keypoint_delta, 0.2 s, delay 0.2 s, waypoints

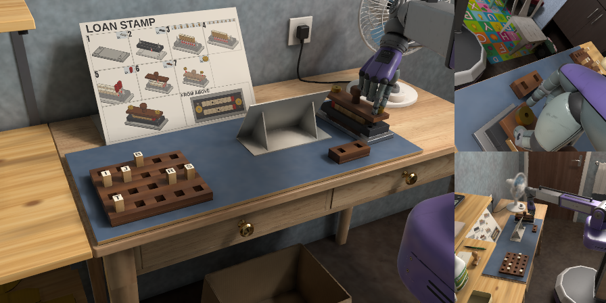R 371 469 1038, -1 100 0, -63 -1 -78, 15, tips 15 24 121, 15 72 123, 6 36 87, -8 32 78, -18 32 70. Base. Camera 566, 1 50 87, 100 -1 0

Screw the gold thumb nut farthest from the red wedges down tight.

R500500499497500498503500506t500502500i499495500m500499500r500500499l500500501 B500500500
